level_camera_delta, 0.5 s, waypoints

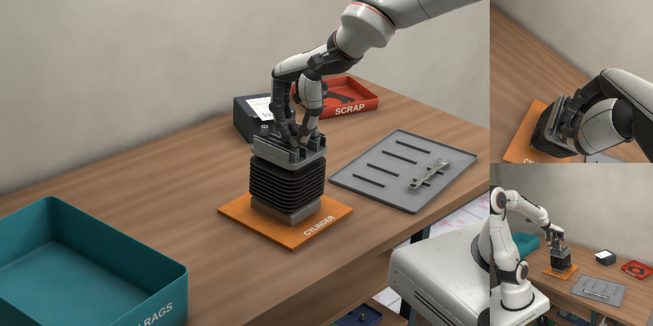R 113 690 1346, 0 100 0, -66 0 75, 8, tips 21 52 177, 34 81 178, 9 81 178, -14 57 94, -31 55 85. Base. Camera 904, 1 49 87, 100 -2 0

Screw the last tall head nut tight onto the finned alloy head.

R500508500500499501492t501506499i500495500m500497500r500501499l500500500 B500500500
